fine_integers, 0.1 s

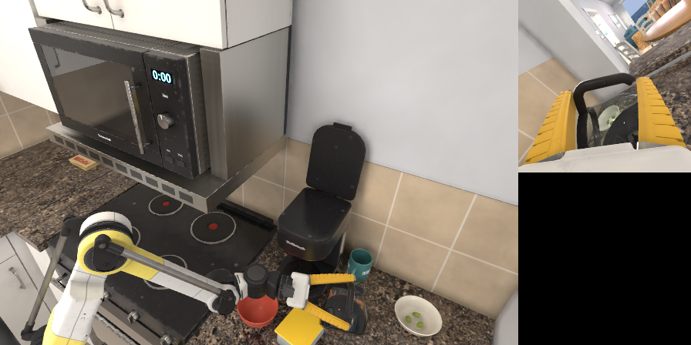R 522 -561 233, 32 -95 -2, -82 -26 -52, 98. Camera -66 -647 1015, 70 44 -56, 54 -84 0
52206,-56087,23259,12231,-15224,17960,9793

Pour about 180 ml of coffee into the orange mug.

52141,-56069,23411,12201,-15264,17993,8939
